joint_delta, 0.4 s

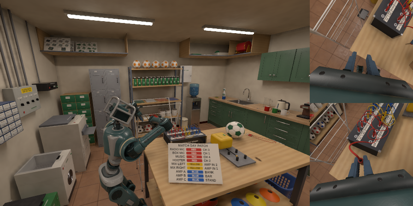R joints 126 21 -108 110 -104 60 -101, 494 16 262, 66 24 -71, 34 -94 0, 12. L joints 145 62 -108 124 -74 89 -121, 390 242 315, 43 -1 -90, -1 -100 0, 30. Torso joints 385. Base. Camera -298 -1022 862, 56 80 -23, 82 -57 -1

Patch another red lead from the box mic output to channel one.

R423430491321505445389489 L499499500499500500500500 B500500500
